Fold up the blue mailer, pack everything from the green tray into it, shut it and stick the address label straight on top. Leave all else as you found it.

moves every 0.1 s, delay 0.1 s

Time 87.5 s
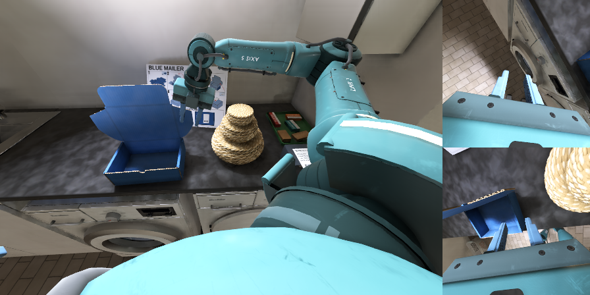C544 R473571358469595505595531494038e563526344 L381594265469591528567500574033e377548178 E457544

R534470522492507506503
R541478526498510502500
R546487530504512498500
R550493531508513495500
R550496530509513493503
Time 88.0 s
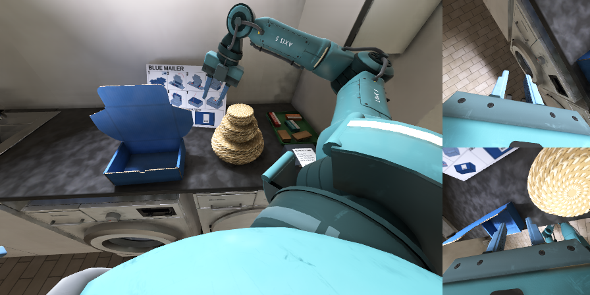C544 R494559371464593506590536478041e578531338 L381594265469591528567500574033e377548178 E457544

R551498530510513492500
R552500529510514492500
R552509523508515492500
R552518516506516492500
R549528507503518492500
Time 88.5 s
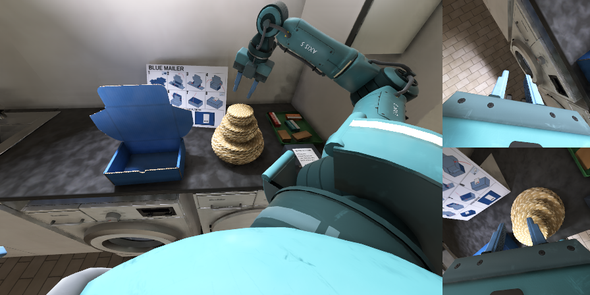C544 R521561384481594527587529460044e589536330 L381594265469591528567500574033e377548178 E457544

R546534501502518493504e519518480 Le501500500
R544537498501518493500
R544537498500518494505
R546537497498518494500
R547534496497517495507
